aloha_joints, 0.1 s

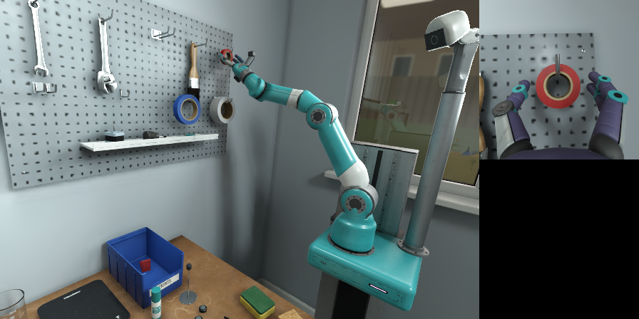R joints 86 25 55 21 -31 81, 81 -593 798, -4 -82 58, -100 6 0, 84, tips 0 -50 122, 10 48 124, -10 48 124. Torso joints 586. Camera 896 167 623, -76 -61 -23, -64 77 7
[1.495, 0.442, 0.963, 0.374, -0.538, 1.417, 0.79, 0.000, -0.050, 0.122, 0.010, 0.048, 0.124, -0.010, 0.048, 0.124, 0.586]

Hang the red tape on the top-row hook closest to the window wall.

[1.495, 0.394, 1.044, 0.370, -0.576, 1.443, 0.82, 0.000, -0.051, 0.122, 0.010, 0.050, 0.123, -0.010, 0.050, 0.123, 0.586]
